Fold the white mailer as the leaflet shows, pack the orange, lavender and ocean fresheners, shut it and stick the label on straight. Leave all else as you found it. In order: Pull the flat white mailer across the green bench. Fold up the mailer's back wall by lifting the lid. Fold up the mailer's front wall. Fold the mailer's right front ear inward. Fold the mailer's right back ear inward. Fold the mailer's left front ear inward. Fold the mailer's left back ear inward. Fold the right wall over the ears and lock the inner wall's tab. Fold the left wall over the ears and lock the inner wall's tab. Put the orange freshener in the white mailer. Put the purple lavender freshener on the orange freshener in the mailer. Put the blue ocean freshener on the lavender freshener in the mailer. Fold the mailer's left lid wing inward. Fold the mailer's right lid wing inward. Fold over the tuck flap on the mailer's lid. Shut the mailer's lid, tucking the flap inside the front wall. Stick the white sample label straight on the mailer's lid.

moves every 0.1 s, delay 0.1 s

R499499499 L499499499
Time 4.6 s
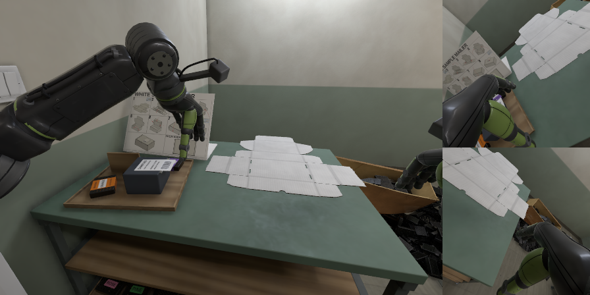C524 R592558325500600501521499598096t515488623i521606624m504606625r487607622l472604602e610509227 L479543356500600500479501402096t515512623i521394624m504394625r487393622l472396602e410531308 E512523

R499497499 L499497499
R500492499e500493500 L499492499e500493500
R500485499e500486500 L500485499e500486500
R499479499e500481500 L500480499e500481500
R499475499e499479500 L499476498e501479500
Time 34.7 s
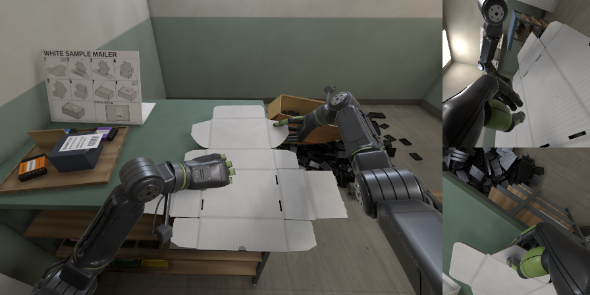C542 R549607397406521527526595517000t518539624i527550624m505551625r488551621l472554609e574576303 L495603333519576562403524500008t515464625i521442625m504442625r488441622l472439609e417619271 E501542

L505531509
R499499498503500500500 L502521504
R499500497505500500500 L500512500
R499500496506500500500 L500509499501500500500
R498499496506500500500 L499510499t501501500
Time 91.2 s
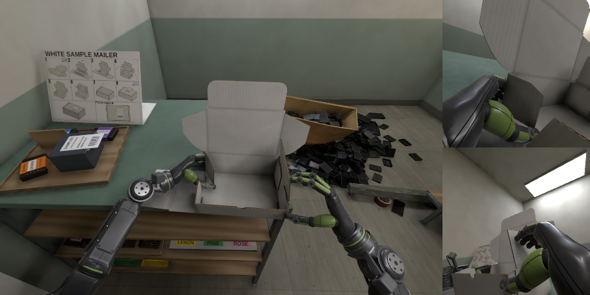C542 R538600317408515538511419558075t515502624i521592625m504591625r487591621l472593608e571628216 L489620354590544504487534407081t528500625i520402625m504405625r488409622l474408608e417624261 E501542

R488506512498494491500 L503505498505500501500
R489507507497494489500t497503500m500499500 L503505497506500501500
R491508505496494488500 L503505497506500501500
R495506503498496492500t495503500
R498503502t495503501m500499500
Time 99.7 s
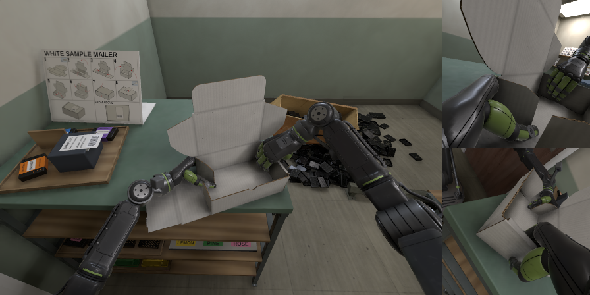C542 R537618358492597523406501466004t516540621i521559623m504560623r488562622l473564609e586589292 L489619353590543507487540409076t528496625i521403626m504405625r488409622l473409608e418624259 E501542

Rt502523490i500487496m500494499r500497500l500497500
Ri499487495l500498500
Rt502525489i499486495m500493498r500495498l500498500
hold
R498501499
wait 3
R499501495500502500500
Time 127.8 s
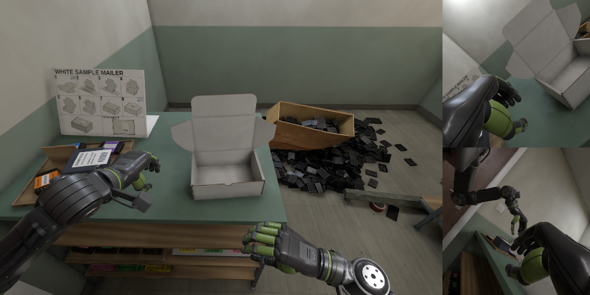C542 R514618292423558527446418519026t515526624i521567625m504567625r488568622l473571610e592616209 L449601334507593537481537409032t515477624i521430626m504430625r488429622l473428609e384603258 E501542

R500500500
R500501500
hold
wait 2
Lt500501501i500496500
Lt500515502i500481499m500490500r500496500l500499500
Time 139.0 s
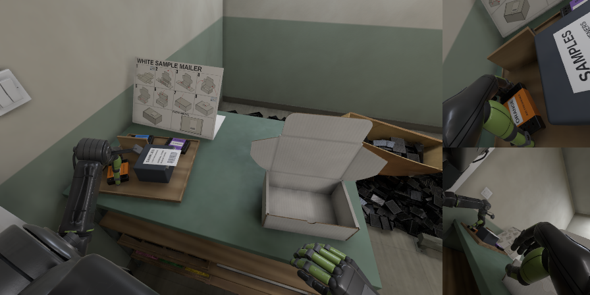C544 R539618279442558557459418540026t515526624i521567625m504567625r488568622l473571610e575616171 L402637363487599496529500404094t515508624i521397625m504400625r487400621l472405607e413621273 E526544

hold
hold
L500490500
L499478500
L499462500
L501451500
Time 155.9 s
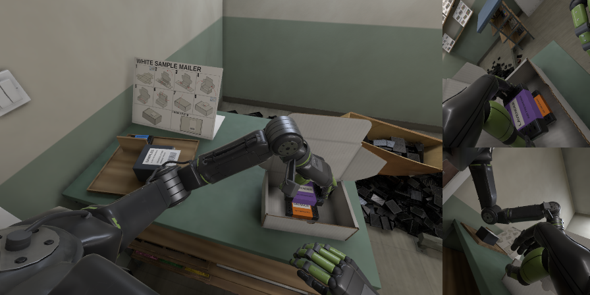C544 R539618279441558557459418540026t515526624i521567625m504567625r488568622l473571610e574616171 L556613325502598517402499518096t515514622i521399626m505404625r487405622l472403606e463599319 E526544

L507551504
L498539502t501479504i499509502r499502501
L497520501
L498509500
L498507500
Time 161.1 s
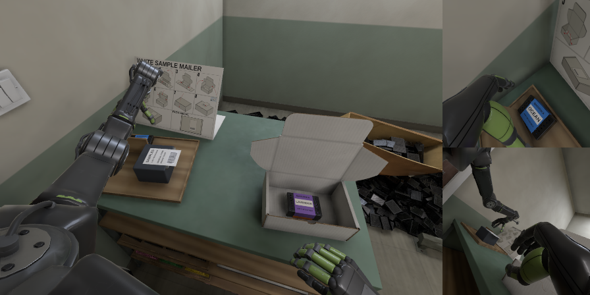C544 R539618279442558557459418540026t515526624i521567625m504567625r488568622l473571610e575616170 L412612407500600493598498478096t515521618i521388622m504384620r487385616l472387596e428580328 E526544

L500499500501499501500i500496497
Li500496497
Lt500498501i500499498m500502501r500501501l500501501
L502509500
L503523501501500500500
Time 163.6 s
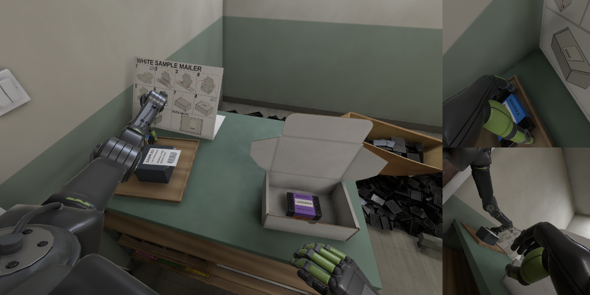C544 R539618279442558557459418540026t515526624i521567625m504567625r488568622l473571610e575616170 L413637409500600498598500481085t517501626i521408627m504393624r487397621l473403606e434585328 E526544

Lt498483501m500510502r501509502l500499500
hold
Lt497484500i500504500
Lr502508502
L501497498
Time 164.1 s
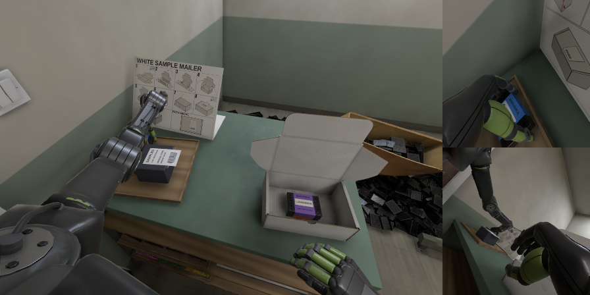C544 R539618279442558557459418540026t515526624i521567625m504567625r488568622l473571610e575616170 L413637409499600498598500481083t517500626i521410627m503393624r486397621l472402606e434585328 E526544

L501488499
L500475499
L500458499
L500448499e491485504
L500444499t497483501i499501500m501509501r502506501e493480506
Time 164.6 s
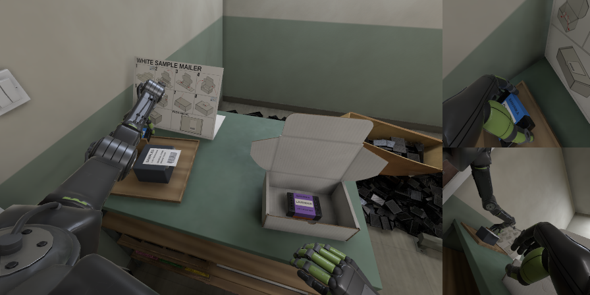C544 R539618279442558557459418540026t515526624i521567625m504567625r488568622l473571610e575616170 L413625409500600499598500481083t517500625i522411627m504393625r486397621l472402606e432583327 E526544

L501451498e496481507
L501473498
L500492499
hold
hold
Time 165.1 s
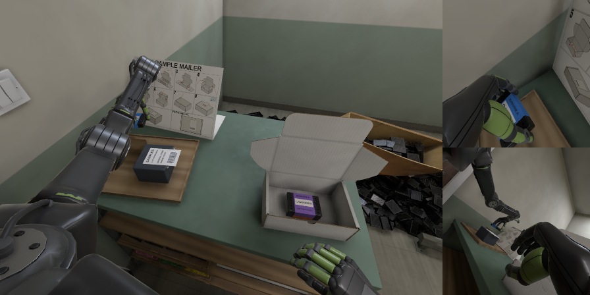C544 R539618279442558557459418540026t515526624i521567625m504567625r488568622l473571610e575616170 L413609409500600498598500481083t516500625i521411627m504393625r486397621l472402606e429577330 E526544

L518497488500507500500
L535495478500515500500
L540495472500525500500
L542495471500534499500
L543495471499538499500
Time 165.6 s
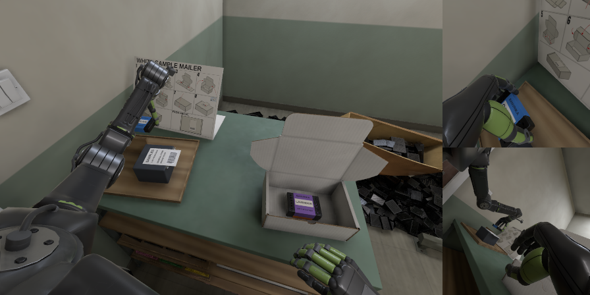C544 R539618279442558557459418540026t515526624i521567625m504567625r488568622l473571610e575616170 L427608400499600499589501454083t516500625i521411627m504393625r486397621l472402606e424586324 E526544

L543495471499539499500e478513481
L543495471500540499500
L542495471500540499500
L542495470499540499500
L540496468499539499500
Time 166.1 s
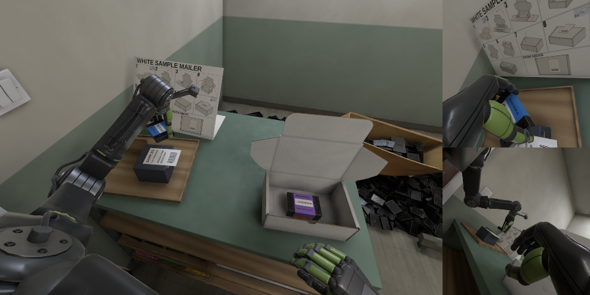C544 R539618279442558557459418540026t515526624i521567625m504567625r488568622l473571610e575616170 L450606385499600500534501406083t516500625i521411627m504393625r487397621l472402606e413594314 E526544

L538497465500540498500
L535498462500540498500
L532498460500540499500i498502500m502509501
L530498458500539500500
L530499457500540499500
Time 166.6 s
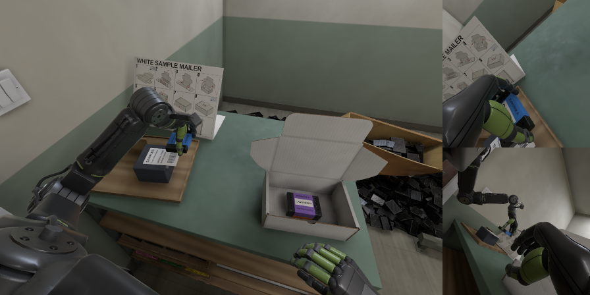C544 R539618279442558557459418540026t515526624i521567625m504567625r488568622l473571610e575616171 L469605365499600501460501408083t516500625i521411627m504393625r487397621l472402606e406596307 E526544

L530499458500540499500
L530499458501539499500
L530499458501539499500
L531499459500540499500
L533499461500540499500
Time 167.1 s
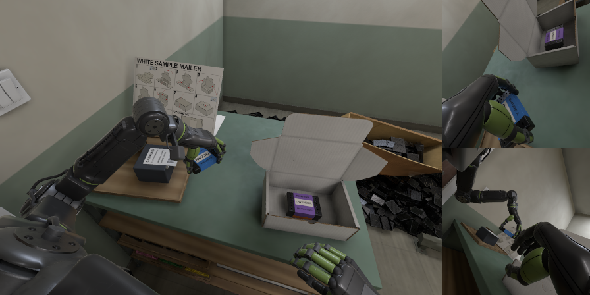C544 R539618279442558557459418540026t515526624i521567625m504567625r488568622l473571610e575616171 L486605342501600503408502460083t515500625i521411627m504393625r487396621l472402606e404596305 E526544

L537499464500540499500
L541499470501540499500
L546500478501534499500
L549500483500526500500
L550500487500515500500e554505514
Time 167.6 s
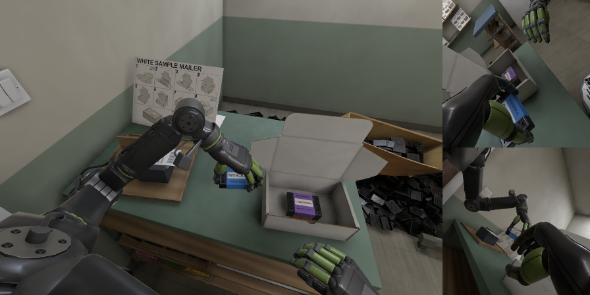C544 R539618279442558557459418540026t515526624i521567625m504567625r488568622l473571610e575616171 L508606326503600503404502528083t515500625i521411627m504393625r487396621l472402606e421599315 E526544

L550500488e549505508
L549500488e545503505
L549500489500500499500
L548501493
L549504498t500482501
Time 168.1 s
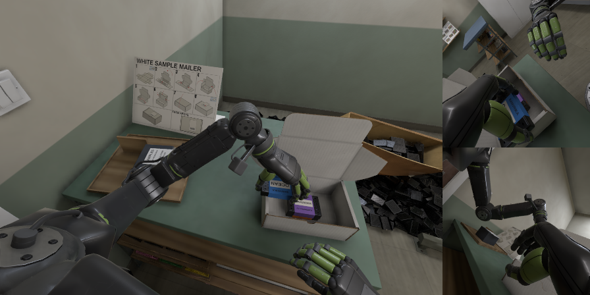C544 R539618279442558557459418540026t515526624i521567625m504567625r488568622l473571610e574616171 L535607320503600502407502537083t515500625i521411627m504393625r487396621l472402606e448600320 E526544

L546511503
L541519507
L527531506
L510541503
L500535501
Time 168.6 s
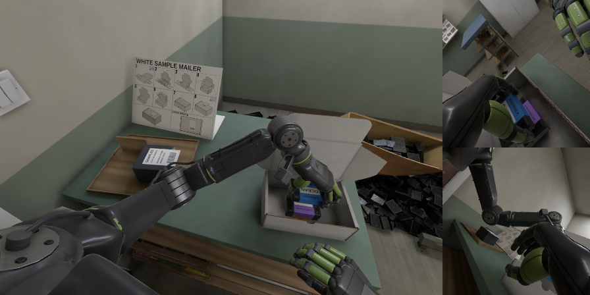C544 R539618279441558557459418540026t515526624i521567625m504567625r488568622l473571610e574616171 L556619321503600502407502537083t516500625i521411627m504393625r487397621l472402606e466599318 E526544

L498519500
L499508500
L499506500
L499504500
hold
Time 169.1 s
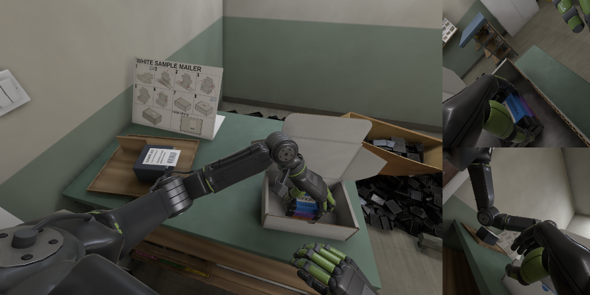C544 R539618279441558557459418540026t515526624i521567625m504567625r488568622l473571610e574616171 L556628322503600502407502537083t516500625i521411627m504393625r487397621l472402606e464604315 E526544

hold
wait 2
L498499499
L497499500
hold
hold
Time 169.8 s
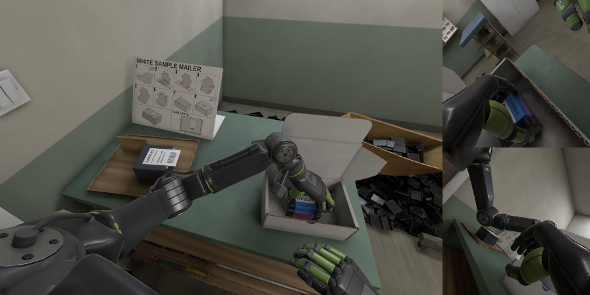C544 R539618279441558557459418540026t515526624i521567625m504567625r488568622l473571610e574616171 L556628322503600503407502536083t516500625i521411627m504393625r487397621l472402606e464604315 E526544

hold
L498500499
L498501499
hold
hold
L499499500
hold
L499499499
hold
L499499500
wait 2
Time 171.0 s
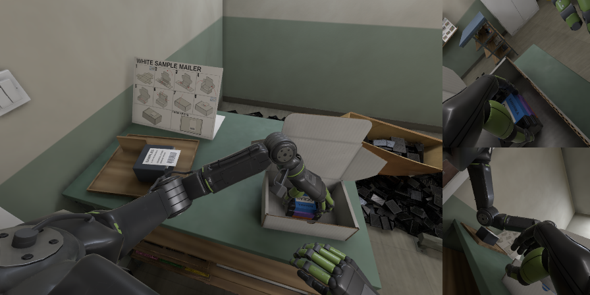C544 R539618279441558557459418540026t515526624i521567625m504567625r488568622l473571610e574616171 L556628322503600503407502536083t516500625i521411627m504392624r487396621l472402606e464604315 E526544

hold
Lt499488501i499501500m501506501r502504501
Lt500497500m500502500r500501500
Lt500501500i500499500m500499499r500499500l500499499
Lt500503500i500496500m500497498r500497500l500497499
Lt500506500i500495501m500495497r500495499l500495498
Lt500518494i500477493m500484489r501488494l500486491
Lt498519491i500475490m500488492r501491495
Lt498515493i500481491m500493496r501491495
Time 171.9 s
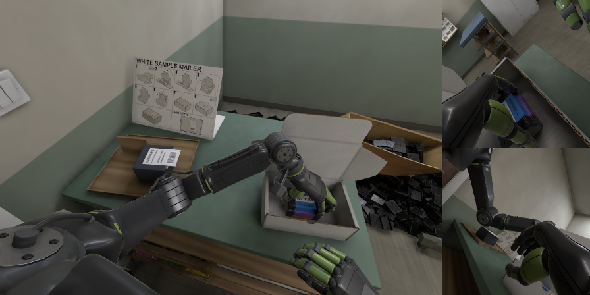C544 R539618279441558557459418540026t515526624i521567625m504567625r488568622l473571610e574616171 L556628322504600502407502536096t516517621i521391622m504379615r487385617l473391599e464604315 E526544

Lt498508495m500503502
Lt499504498m500504503l499496497
Lt499501498
Lt501500499i500499500l499496497
L498494499
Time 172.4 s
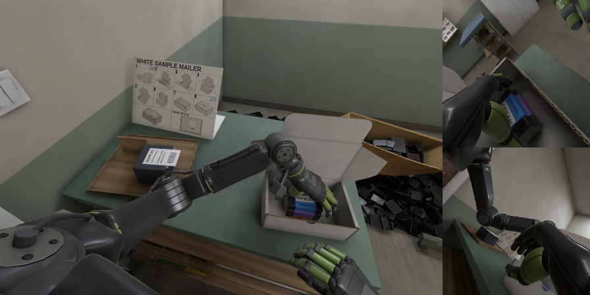C544 R539618279441558557459418540026t515526624i521567625m504567625r488568622l473571610e574616171 L556628322504600502407502536096t514524616i521383617m504382618r487381615l472386595e464604315 E526544

L498477499
L495461499
L485457497
L474460496
L465467495
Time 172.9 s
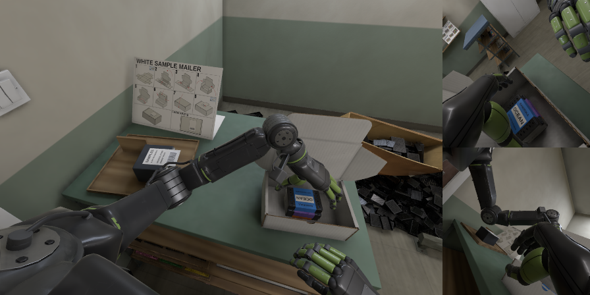C544 R539618279441558557459418540026t515526624i521567625m504567625r488568622l473571610e574616171 L551613321504600503407503537096t515524616i521382617m504382618r487381615l472385594e463600318 E526544

L459473497500499500500t500497502i500509505m500507504r500508505l500507505
L459484508499496501500t500488507i500514507m500512507r500513507l500511508
L459492519499492502500i500514507m500511507r500513506l500511508
L460495523498489502500i500511504m500511504r500512503l500509506
L461495523498488502500t500493502i500502501m500505501r500504501l500503502
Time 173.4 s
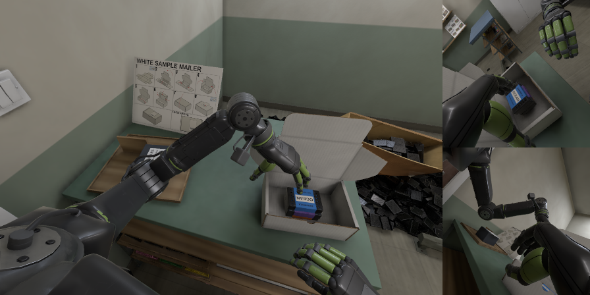C544 R539618279441558557459418540026t515526624i521567625m504567625r488568622l473571610e574616171 L530603326503600503404502528096t515514622i521395624m504393625r488394621l472395602e448597322 E526544

L460494524499487502500i500503500m500505500r500504500l500502501
L464494521499489502500t500497501m500503500l500502501
L479497512499493501500
Lt500497500
hold
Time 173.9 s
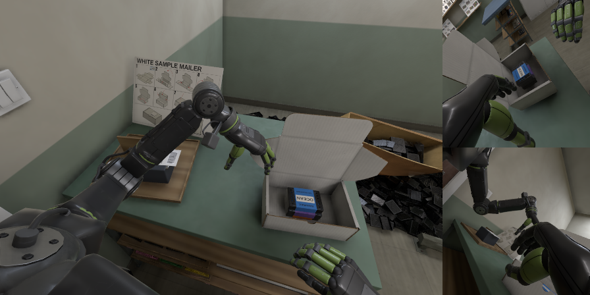C544 R539618279442558557459418540026t515526624i521567625m504567625r488568622l473571610e575616171 L514601336500600500401500510094t515509624i521400625m504400625r488400622l472401605e433595321 E526544

Lt500498500
L500499499
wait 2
Lt500502500i500498500m500499500r500499500l500498499
Lt500504500i500496500m500497500r500498500l500497499
Lt500505499i500496500m500495500r500495500l500496498
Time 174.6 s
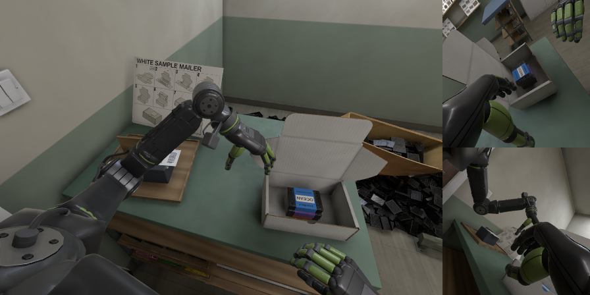C544 R539618279442558557459418540026t515526624i521567625m504567625r488568622l473571610e575616171 L514601336500600500401500510093t515508624i521399625m504399625r488399622l472401605e433595321 E526544

Lt500504499i500497499m500495500r500495500l500496498
Lr500496500l500496498
hold
hold
hold
B497503506
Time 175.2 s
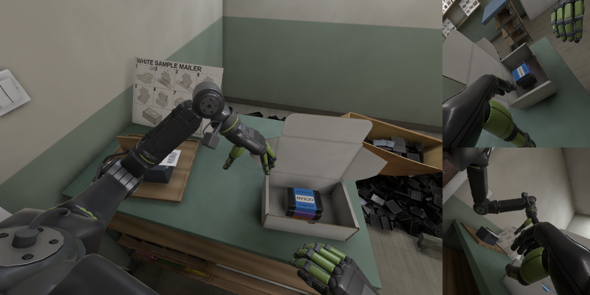C544 R539618279442558557459418540026t515526624i521567625m504567625r488568622l473571610e575616171 L514601336500600500401500510096t515512623i521399626m504394625r487393622l472396602e433595321 E526544

B490509521
B482516538
B477521549
B477522549
B481517539
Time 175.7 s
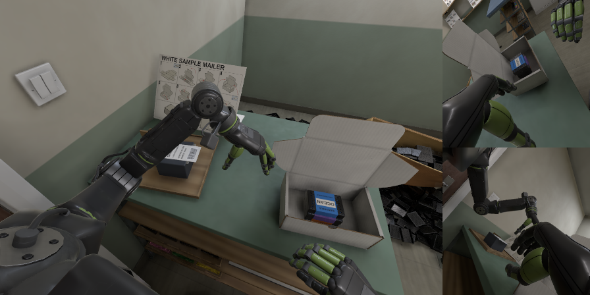C544 R538618279441558557459418540026t515526624i521567625m504567625r488568622l473571610e573615170 L513601335500600500401500510096t515512623i521399626m504394625r487393622l472396602e431595321 E526544

B490509521
hold
hold
hold
hold
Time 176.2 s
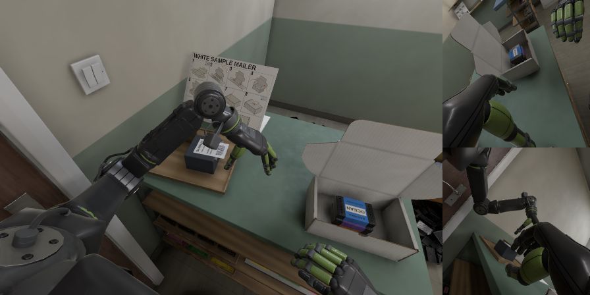C544 R539618279442558557459418540026t515526624i521567625m504567625r488568622l473571610e575616171 L515601336500600500401500510096t515512623i521399626m504394625r487393622l472396602e433595322 E526544

hold
hold
hold
hold
hold
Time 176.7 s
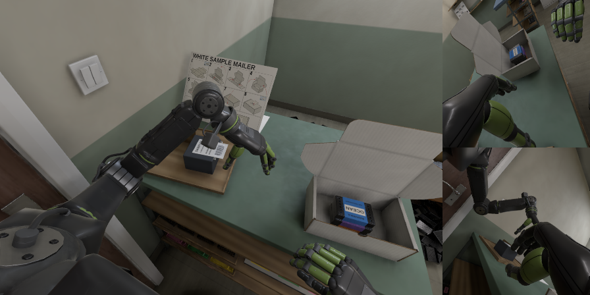C544 R539618279442558557459418540026t515526624i521567625m504567625r488568622l473571610e575616171 L514601336500600500401500510096t515512623i521399626m504394625r487393622l472396602e433595321 E526544

hold
E490500
E465501
E432501
E401502
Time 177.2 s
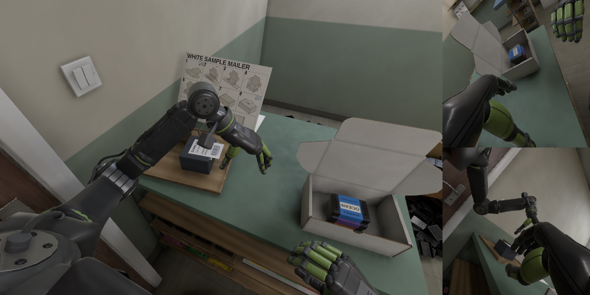C544 R536618281439558554457418538026t515526624i521567625m504567625r488568622l473571610e577616174 L509601336500600500400500506096t515512623i521399626m504394625r487393622l472396602e429595318 E523544

E381502
E376503
E390503
E418502
hold
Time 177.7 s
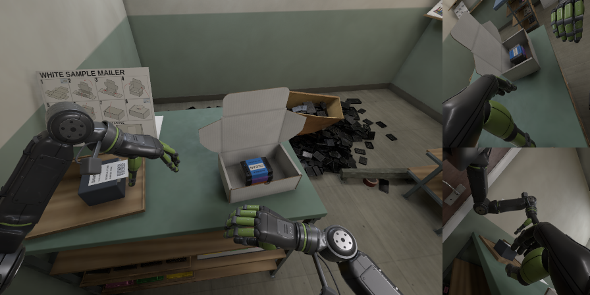C545 R500618295419558511443418508026t515526624i521567625m504567625r488568622l473571610e594615229 L446600326500600500414500449096t515512623i521399626m504394625r487393622l472396602e390595266 E489545

hold
hold
hold
hold
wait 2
R504494513499509499500t500490500i500510500m500510500r500510500l500509500 L505498506498493491500t500491502i500507500m500509500r500509500l500507504
